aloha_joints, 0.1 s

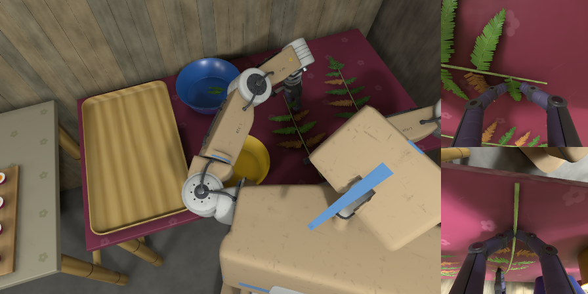R joints 112 -5 -104 118 -68 -17 87, 343 14 17, 34 24 -91, -57 82 0, 0, tips 0 -8 145, 0 8 146. L joints 107 -3 -119 42 -67 31 2, 553 110 22, 9 -15 -98, 76 65 -3, 18, tips 0 17 146, 0 -18 147. Torso joints 330. Base. Camera -167 151 949, 45 17 -88, 25 -97 -6
[1.867, -0.060, -2.078, 0.735, -1.164, 0.545, 0.036, 0.14, 0.000, 0.017, 0.146, 0.000, -0.018, 0.147, 1.957, -0.090, -1.809, 2.052, -1.180, -0.296, 1.519, 0.00, 0.000, -0.008, 0.145, 0.000, 0.008, 0.146, 0.330, 0.000, 0.000, 0.000]

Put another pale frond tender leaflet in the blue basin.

[1.875, -0.076, -2.110, 0.692, -1.165, 0.590, 0.015, 0.02, 0.000, 0.010, 0.144, 0.000, -0.005, 0.143, 1.957, -0.090, -1.809, 2.052, -1.181, -0.296, 1.519, 0.00, 0.000, 0.004, 0.140, 0.000, -0.010, 0.138, 0.330, 0.000, 0.000, 0.000]
